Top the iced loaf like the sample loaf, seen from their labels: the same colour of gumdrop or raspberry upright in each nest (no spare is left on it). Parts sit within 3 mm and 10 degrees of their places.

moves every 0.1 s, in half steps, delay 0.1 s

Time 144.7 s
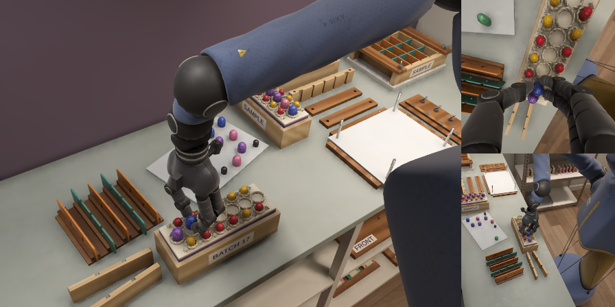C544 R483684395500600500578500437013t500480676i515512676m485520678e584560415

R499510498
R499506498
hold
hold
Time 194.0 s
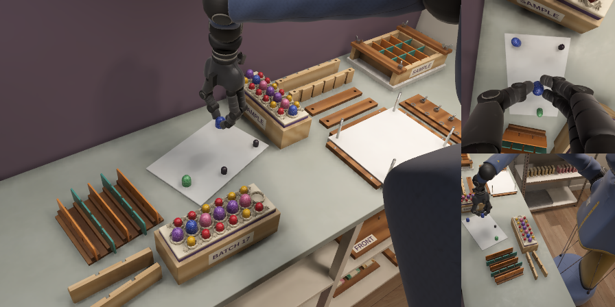C544 R498683475500600501578501437012t500481676i515513677m485519678e589568420

R542474381e575470487
R542484381e572480489
R544492380e567486492
R541496386e560490491
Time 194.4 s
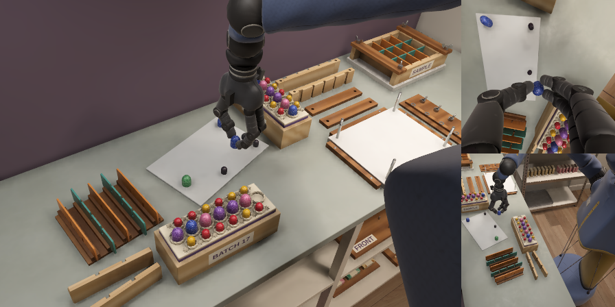C544 R508678449499600502578501437012t500481676i515513677m485519678e607559416

R539500395e552496493
R533504409e541500495
R526506421e531502498
R520510438e523506500
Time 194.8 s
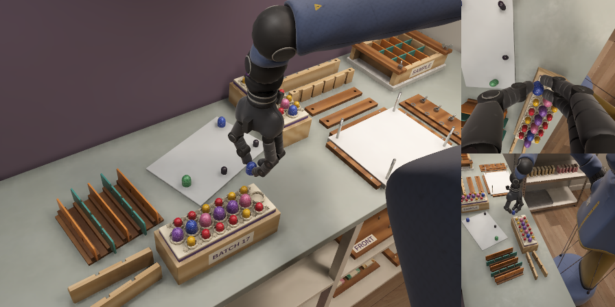C544 R516678428499600501578501437012t500481676i515513677m485519678e619556414

R514514453e516508504
R508514470
R504512486
R501508495
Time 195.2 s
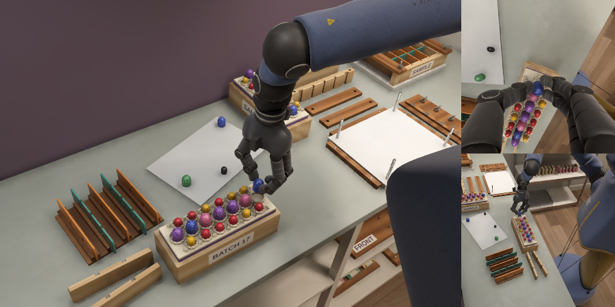C544 R519681419500600501578501437012t500481676i515513677m485519678e622557414

hold
hold
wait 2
R498506497
R497514495
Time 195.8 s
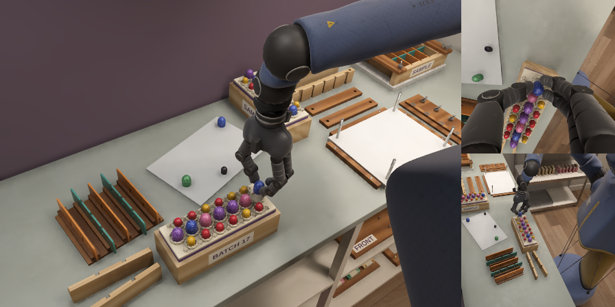C544 R520682419500600500578500437012t500481676i515513677m485519678e623558414

R497516495
R498512497
R498508497
R498506497
